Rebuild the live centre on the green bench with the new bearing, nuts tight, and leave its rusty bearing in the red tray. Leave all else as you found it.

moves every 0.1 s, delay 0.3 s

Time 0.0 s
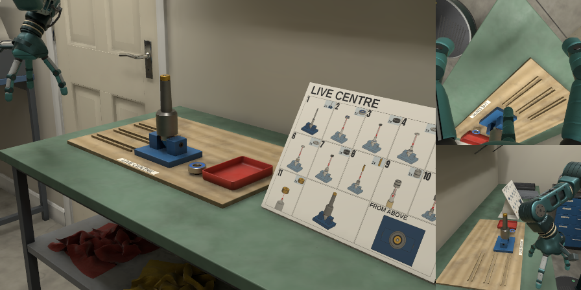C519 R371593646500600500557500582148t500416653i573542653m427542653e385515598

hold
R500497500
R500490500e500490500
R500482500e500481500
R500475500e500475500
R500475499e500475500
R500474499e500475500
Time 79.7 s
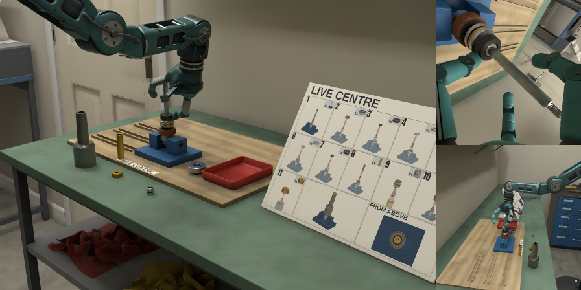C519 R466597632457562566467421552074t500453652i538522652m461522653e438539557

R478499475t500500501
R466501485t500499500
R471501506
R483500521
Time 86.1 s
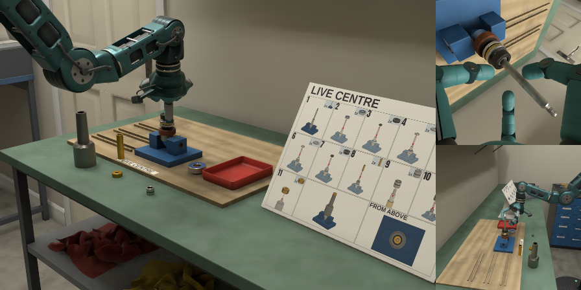C519 R464598620500569573500427569035t500472637i522512637m478513637e421560543

R492506509493553505500t500511500i497498500m504498500
R495506510494550506500t500501499i497498498m503498498
R498505510496547506500t500503497i491495495m509495495
R500504508497541506500t500502500i499500500m501500500
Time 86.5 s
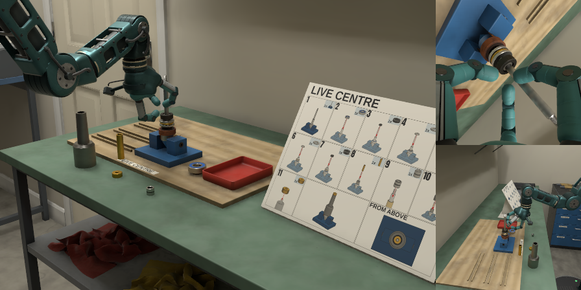C519 R461601621543577547552436556018t500480637i514508637m487508637e413560549

R499503506498535506500t500504501
R500502504499525505500t500504502
R500501502500516503500t500502499i497498498m503498498
R500500501501508501500t500501500i501501500m499501500
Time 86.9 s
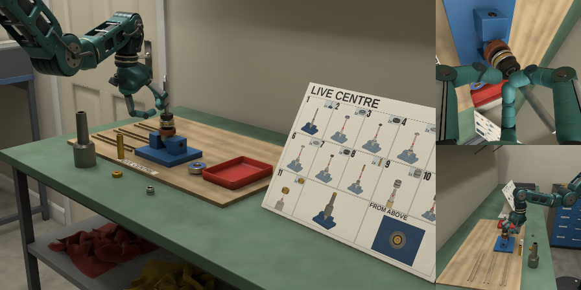C519 R461603624555582512580443519010t500484636i510506635m490506635e414551561

Ri501501501
hold
hold
Ri499499503m501499503
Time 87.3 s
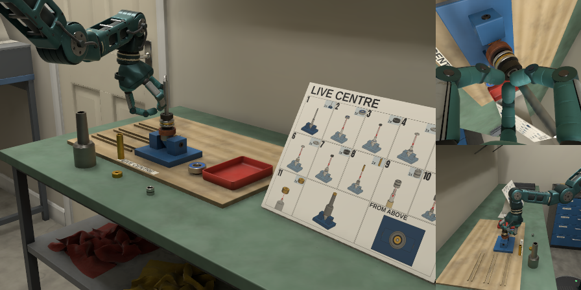C519 R460603625554584504584445506010t500486636i511506635m489506636e415548564

Ri507504505m493504505
Ri508504505m493504505
Ri508505505m492505505
Ri505503504m495503504
Ri504502504m496502504
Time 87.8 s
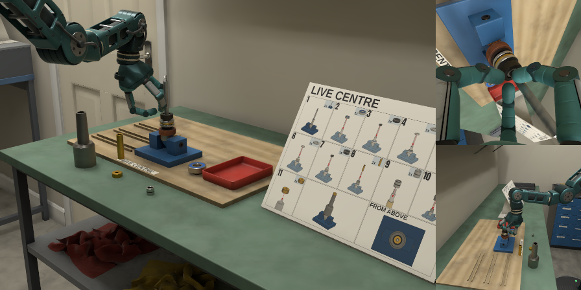C519 R460603625554584504584445506018t500485636i516509641m484509640e415548564

Ri504502503m497502503
Ri504502503m497502503
Ri504502503m497502503
Ri503502503m497502503
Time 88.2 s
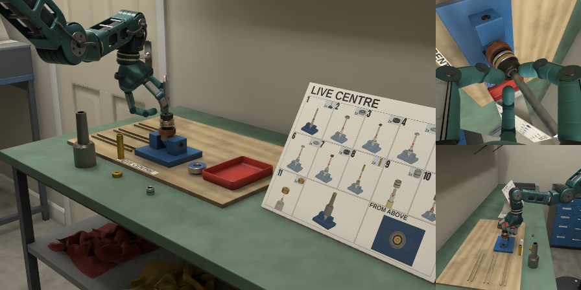C519 R460603625554584504584445506027t500485636i522513646m478512645e415548564

Ri503502503m497502503
Ri503502503m496502503
R500501500i503502503m496502503
R500505499500500501500i503502502m496502503
R500508499500500502500
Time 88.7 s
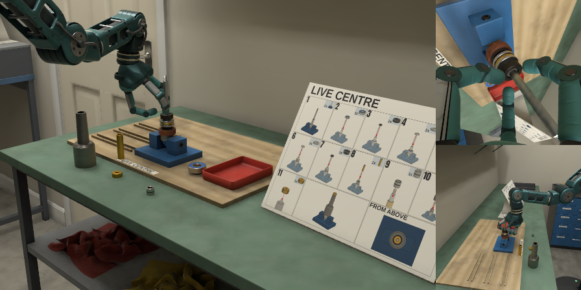C519 R460603625554584504584445506034t500486636i527516650m473515650e415548564

R501509499
R502508500
hold
hold
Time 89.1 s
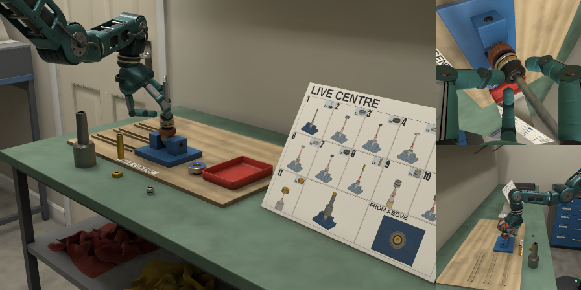C519 R461606624553585504584447506039t500486636i530517652m470518653e416548563

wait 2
Ri493496501m508495500
hold
Ri493496500m508495500
Ri494497499
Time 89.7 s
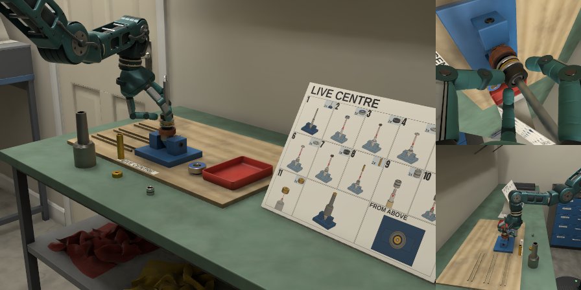C519 R461607624553585504584447506039t500486636i530517652m470518653e416548564

Ri493496499m503498500
Ri491495498m504497499
Ri490494498m506496498
Ri489494496m508495497
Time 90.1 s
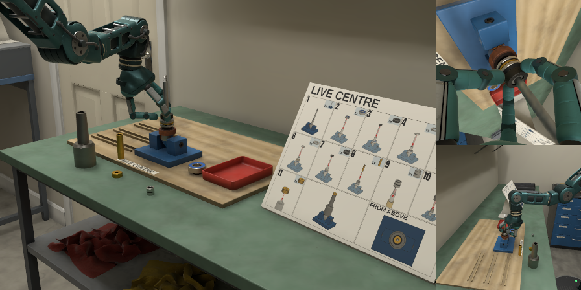C519 R461607624553585505584447506028t500486636i523513654m478513653e416548564

Ri488493495m510494496
Rm511493495
Rm512493494
hold
R500500499499497500500
R501500496499480500500
R503500493500461500500
R504500492500451500500i496498498m501499500
R505500493500449500500i494496497
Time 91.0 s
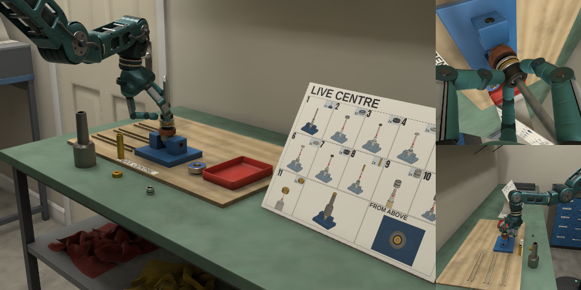C519 R461607624552585509583447515027t500486636i523513654m479512652e416549562

R506500494499449500500i491495496m502499501
R507500495499449500500i489493495m503498500
R508500496500449500500i487493495m505497499
R509500497500450500500m507496497
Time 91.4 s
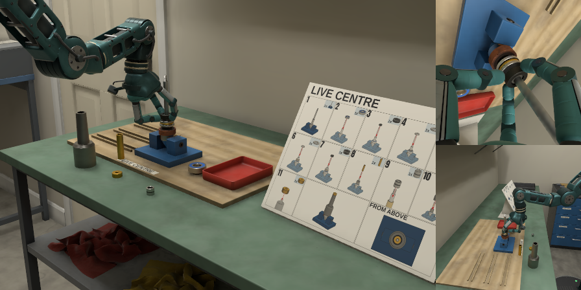C519 R463607622529585544547447571028t500486636i523514653m478513654e418554554

R509500499500449499500
R509500500500449499500
R509500502500449499500
R508499503499453499500
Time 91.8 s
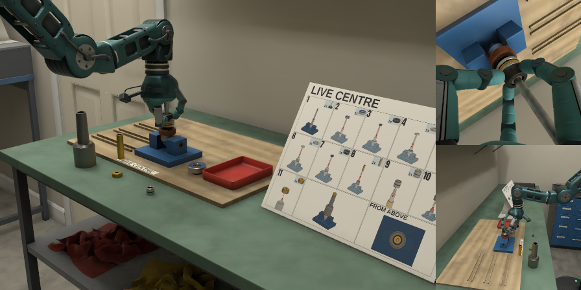C519 R465607622497585553496447585027t500486636i522513653m478513654e425551554

R505497502499470499500
R502495501500488500500
hold
Ri498499499m505497497
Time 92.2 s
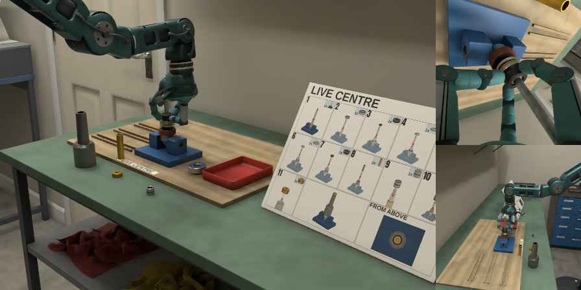C519 R466607622467585541447447567027t500486636i522513653m477513654e434539560

Ri497498499m508496496
Ri496498499m510494496
R500498500i493496498m512493495
R500494499i491495497m512493495
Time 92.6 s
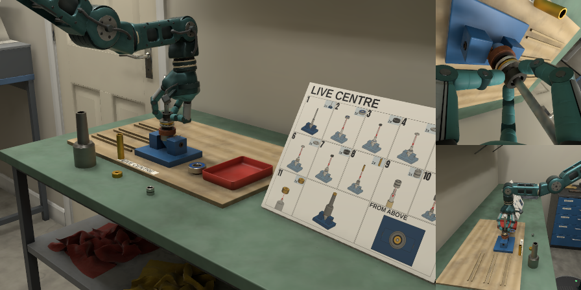C519 R466606622466585541446447565028t500486636i522513653m477513653e434539560

R499489499500500500500i489493495m512493495
R499479499500496500500
R500470501500492500500i496498498m501499500
R501460502500490500500i494497498m502499500
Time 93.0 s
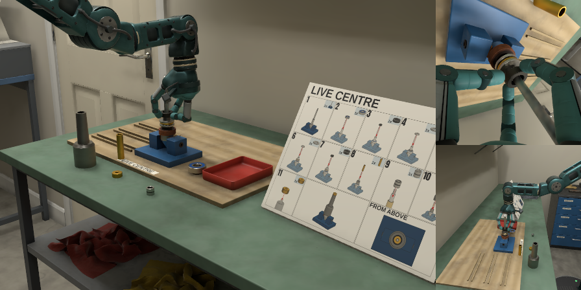C519 R467604622466585541446447566027t500486636i523513654m479512653e434540560

R502456503500488500500i492495496m503498499
R501454502500487500500i490494495m506496498
R501456501500488500500i488493495m509495496
R500465501500490500500m512493495
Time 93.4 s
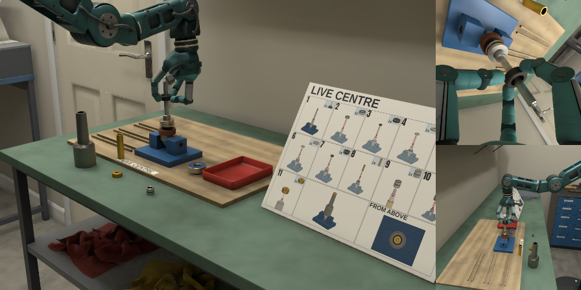C519 R467587622461585535436447556028t500486636i522513653m477514654e435536562

R500475499500490501500
R497485491500486501500
R493493482500481501500
R487507474500480501500
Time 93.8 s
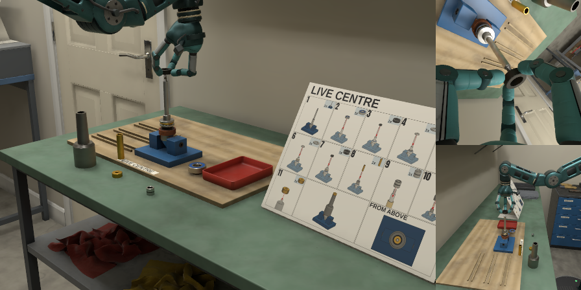C519 R467574622456585529429447547027t500486636i521512652m476514654e438530565

R482521471500483500500
R478535473500490500500
R476543478500497500500
R476547482500503500500
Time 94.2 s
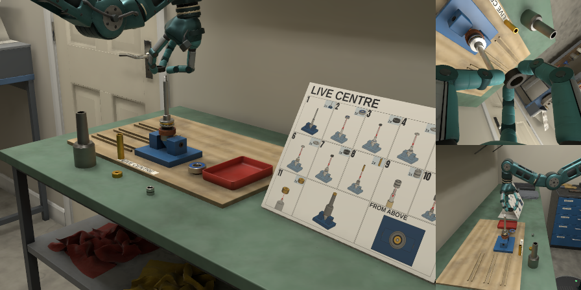C519 R462576612450585517420447528027t500486636i521512652m477514654e435538560

R476549484500506500500
R477549484500509500500
R476549484500510500500
R476549483500511500500
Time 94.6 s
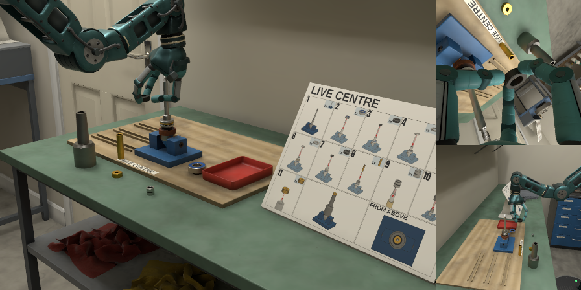C519 R451598603450585518420447530027t500486636i521512652m477514654e425553551

R476548482500511500500
R478546483500511500500
R481540485500511500500
R487530489500508500500
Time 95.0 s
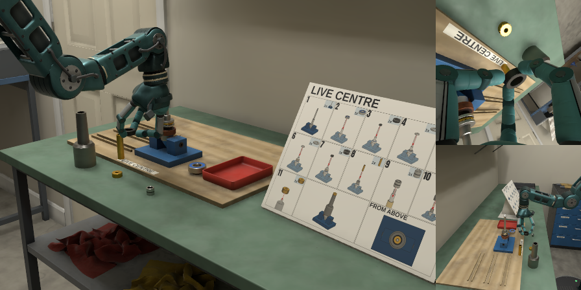C519 R443616597453585525425447540027t500486636i521512652m477514654e415564539

R493519494500505500500
R497509498
hold
R500500500
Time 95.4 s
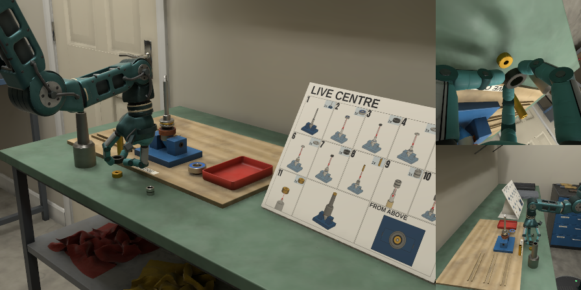C519 R437629593456585530430447549027t500486636i521512652m477514654e409568533

hold
R500501500
R500505501
R500510502
R500512501
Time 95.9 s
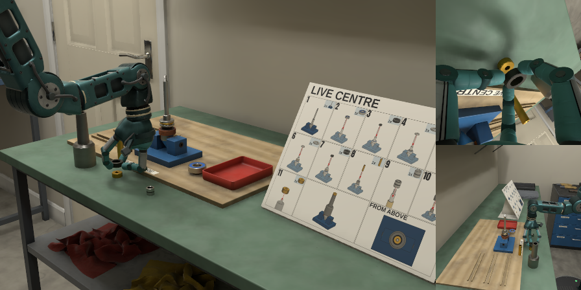C519 R436630593457585530431447549027t500486636i521512652m477514654e408568532

R500510500
R500505500
hold
hold
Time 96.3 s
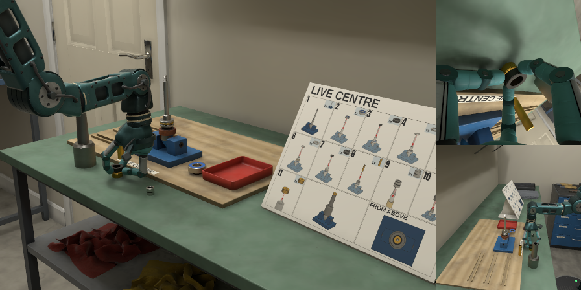C519 R436634593456585530431447549027t500486636i521512652m477514654e409568533

Ri508504500m492505500
Ri506504499
Rm493504499
Ri507504499m492505499
Ri508505501m496502500
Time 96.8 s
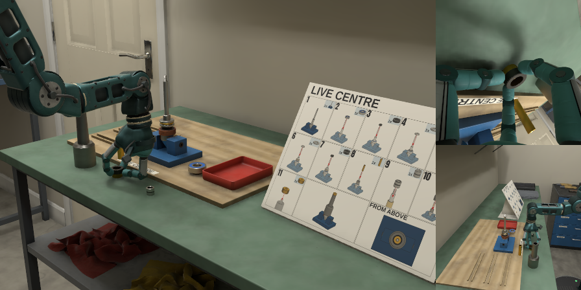C519 R436634593457585530431447549030t500486636i523513652m474515653e409567533

Ri506504501m498501500
hold
hold
hold
